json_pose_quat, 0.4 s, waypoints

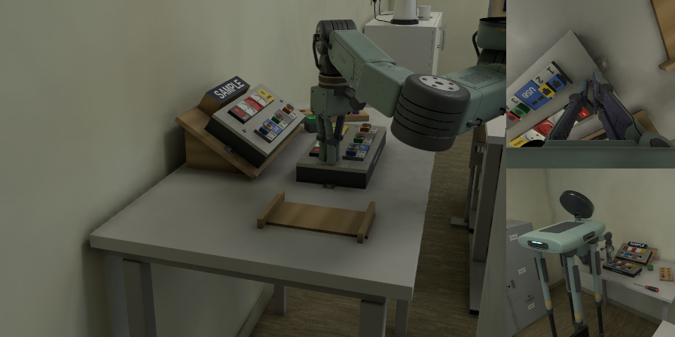R 560 -2 62, 0 1 -100, 70 71 1, 8. Base. Camera 495 1167 464, 18 -92 -35, -98 -19 -1
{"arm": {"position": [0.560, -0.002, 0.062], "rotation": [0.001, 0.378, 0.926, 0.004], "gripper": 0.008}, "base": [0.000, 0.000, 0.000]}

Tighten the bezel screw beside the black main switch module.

{"arm": {"rotation": [0.002, 0.379, 0.926, 0.000], "gripper": 0.018}}
